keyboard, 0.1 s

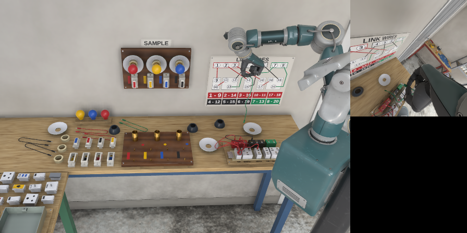R 346 695 1151, 0 100 -2, 93 1 36, 0, tips 17 38 107, 19 52 109, 7 46 62, -10 44 55, -23 42 50. Base. Camera 1916, 2 63 78, 100 -3 0

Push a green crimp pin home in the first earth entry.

> e10 thumb 0 3 -3 index 1 -2 -3 ring 0 -1 0
